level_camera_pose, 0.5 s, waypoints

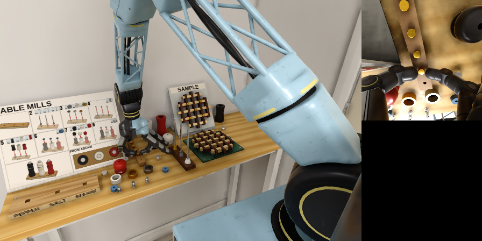R -184 521 736, 3 100 1, 98 -4 22, 12, tips 0 -19 158, 30 125 157, 0 16 160, -30 122 159. Base. Camera 547, 0 44 90, 100 1 0
R454630434503600501598496522012t500500500i500500500m500500500r500500500 B500500500

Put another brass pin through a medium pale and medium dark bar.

R454630434504600501597496523000t500503499i500494505m500494498r500499501
